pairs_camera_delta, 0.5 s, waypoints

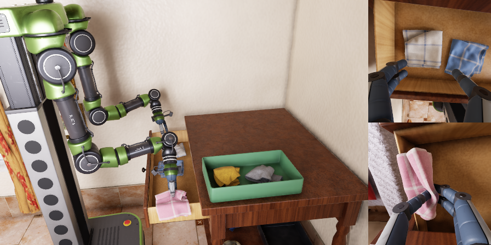R -50 317 1233, 6 94 34, -7 -34 94, 0, tips 0 -3 145, 12 11 147, -12 11 146. L -116 70 1662, 26 86 44, 8 43 -90, 90, tips 0 54 146, 12 -53 147, -12 -52 147. Base. Camera 1542, -5 -90 -43

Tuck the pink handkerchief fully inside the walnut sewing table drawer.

R: position x=-2 y=-2 z=+27 rotation rx=-3.4 ry=+0.3 rz=-0.3 thumb thumb_x=+0 thumb_y=+7 thumb_z=-4 index index_x=+0 index_y=-7 index_z=-2 middle middle_x=+0 middle_y=-5 middle_z=-2 | L: position x=+0 y=+0 z=+0 grip=+1 thumb thumb_x=+0 thumb_y=+0 thumb_z=+0 index index_x=+0 index_y=+0 index_z=+0 middle middle_x=+0 middle_y=+0 middle_z=+0
